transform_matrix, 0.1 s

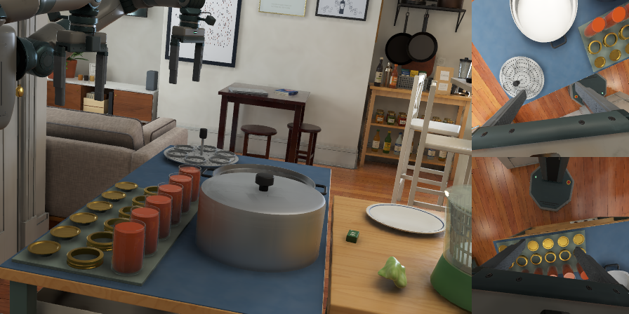R 439 57 290, 0 0 -100, 0 100 0, 128. L 445 530 315, 0 0 -100, 0 -100 0, 128. Base. Camera 1401 -981 535, -43 87 -25, 88 46 10
right matrix: -1.000 0.000 -0.002 0.439 0.000 1.000 -0.004 0.057 0.002 -0.004 -1.000 0.290; gripper: 0.128
left matrix: 1.000 0.001 -0.001 0.445 0.001 -1.000 -0.004 0.530 -0.001 0.004 -1.000 0.315; gripper: 0.128
base: 0.000 0.000 0.000

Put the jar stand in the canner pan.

right matrix: -1.000 0.000 -0.002 0.439 0.000 1.000 -0.003 0.056 0.002 -0.003 -1.000 0.290
left matrix: 1.000 0.001 -0.002 0.445 0.001 -1.000 -0.003 0.530 -0.002 0.003 -1.000 0.315
base: 0.005 0.031 0.000
